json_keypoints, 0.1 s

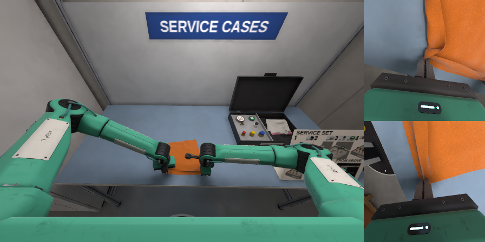R 416 -120 20, 0 -1 -100, 100 -1 0, 2. L 419 92 20, 1 0 -100, 15 -99 0, 2. Base. Head 0 46. Camera 136 0 724, 70 0 -72, 0 -100 0
{"right": {"points": [416.2, -119.3, 139.7, 404.9, -120.3, 19.7, 427.2, -120.5, 19.7]}, "left": {"points": [418.4, 91.4, 140.3, 420.9, 80.5, 20.3, 417.6, 102.7, 20.3]}, "base": [0.0, 0.0, 0.000], "head": [0.000, 0.798]}

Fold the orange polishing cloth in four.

{"right": {"points": [415.3, -118.5, 138.9, 396.9, -120.3, 18.9, 433.2, -120.8, 18.9]}, "left": {"points": [418.5, 92.1, 139.6, 421.9, 74.2, 19.6, 416.6, 110.3, 19.6]}, "base": [0.0, -0.1, 0.000], "head": [0.001, 0.798]}
